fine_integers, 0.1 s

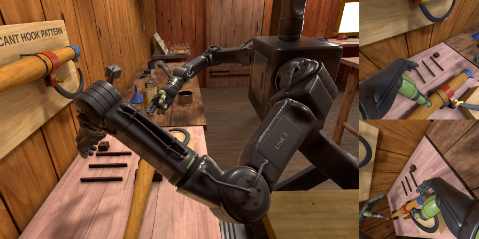R 464 -51 889, 6 100 -8, 70 -9 -71, 47, tips 15 16 124, 24 78 125, 6 78 125, -10 40 66, -21 39 59. L 524 252 918, -24 -51 -82, -96 22 15, 96, tips 15 12 123, 21 -106 124, 4 -106 125, -13 -107 122, -28 -104 102. Base. Camera 295 760 1232, 8 -90 -43, -100 -7 -5
46440,-5134,88912,-15779,-5972,-6346,4677,1481,1611,12388,2365,7779,12539,626,7796,12500,-955,3989,6621,-2146,3918,5923,52446,25200,91814,16538,-19698,3354,9600,1491,1225,12296,2111,-10567,12423,401,-10621,12530,-1255,-10690,12155,-2815,-10437,10222,0,0,0

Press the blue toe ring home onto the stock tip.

done
